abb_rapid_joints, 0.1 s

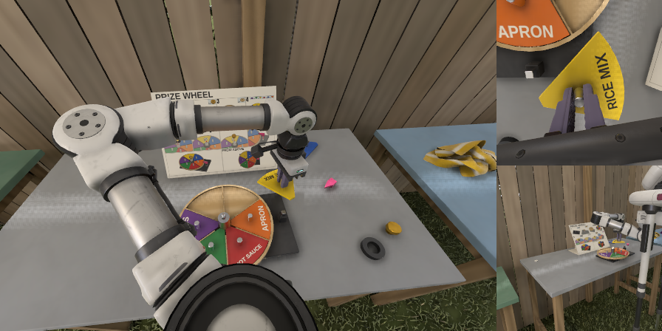R joints -44 108 83 127 72 85 -9, 586 -140 107, 0 0 -100, 96 28 0, 13. Torso joints 577. Base. Camera 249 -7 548, 68 -6 -73, -9 -100 0
MoveAbsJ [-44.3,108.0,82.9,127.2,71.6,84.7,-9.5], vmax, fine, tool0;
g_MoveTo 12.5;
Set_torso [577.2];
Set_base [0.0,0.0,0.0];

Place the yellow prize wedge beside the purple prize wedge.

MoveAbsJ [-54.9,107.4,80.4,130.0,70.9,85.9,-5.8], vmax, fine, tool0;
g_MoveTo 0.0;
